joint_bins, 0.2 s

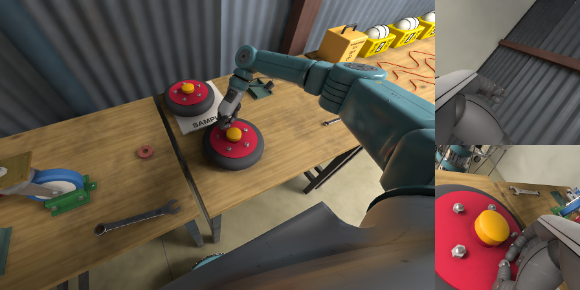R joints 76 39 -79 60 114 -84 -98, 512 -250 55, 0 0 -100, -39 92 0, 2, tips 18 35 106, 18 60 108, 7 43 74. L joints 32 99 20 133 34 -80 145, 434 439 631, 100 -9 2, -8 -96 -26, 96, tips 15 12 123, 21 -106 124, 4 -106 125. Torso joints 309. Base. Head -25 54. Camera 134 -31 535, 53 -25 -81, -42 -91 0

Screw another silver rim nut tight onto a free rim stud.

121 160 125 178 120 191 211 0 130 141 120 131 117 120 128 128 126 128 128 128 127 128 129 128 255 128 128 128 128 128 128 128 128 128 127 128 128 128 128 128
